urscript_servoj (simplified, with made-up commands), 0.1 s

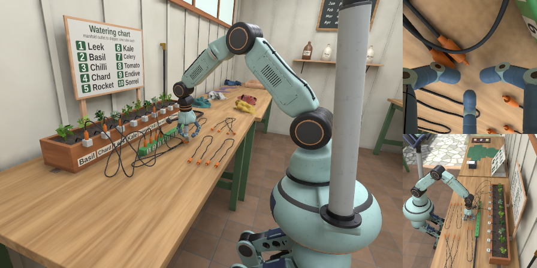R joints 15 30 93 -7 50 62, 475 -170 13, -8 -13 -99, 31 -94 10, 28, tips 0 -22 132, 19 11 133, -19 11 133. Torso joints 186. Base. Camera 60 762 418, 33 -88 -35, -93 -37 6
servoj([0.2612, 0.5291, 1.6156, -0.1285, 0.8643, 1.0855])
rq_move(205)
set_thumb([0.000, -0.022, 0.132])
set_index([0.019, 0.011, 0.133])
set_middle([-0.019, 0.011, 0.133])
set_torso([0.186])
set_base([0.000, 0.000, 0.0000])

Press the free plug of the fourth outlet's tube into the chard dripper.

servoj([0.3096, 0.5371, 1.6113, -0.1237, 0.8543, 1.0358])
rq_move(203)
set_thumb([0.000, -0.023, 0.134])
set_index([0.020, 0.011, 0.133])
